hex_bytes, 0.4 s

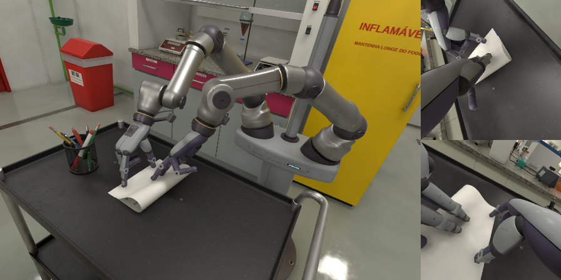R -171 477 564, 15 98 -9, -60 2 -80, 62, tips 19 -5 137, 28 111 138, 5 36 99, -11 31 88. L -2 440 496, 24 86 -45, 88 -39 -26, 34, tips 61 -114 82, 34 -159 105, 5 -170 111, -10 -25 88. Camera 1340, 6 51 86, 99 -11 0

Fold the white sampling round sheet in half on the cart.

7FE7FE80D8008008006A68008008008008008008008008008008008007F390790C82982F7CBAE0800800800800800800800800800800800800
